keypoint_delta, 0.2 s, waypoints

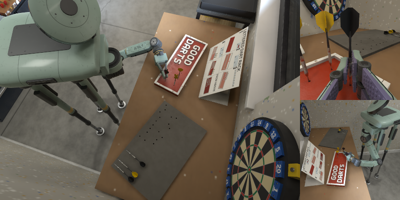R 74 1021 580, 24 13 -96, -97 -1 -24, 5. Base. Camera 1096, -3 93 37, 100 3 0

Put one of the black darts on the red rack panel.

R501504500495500500506500502 B500500500
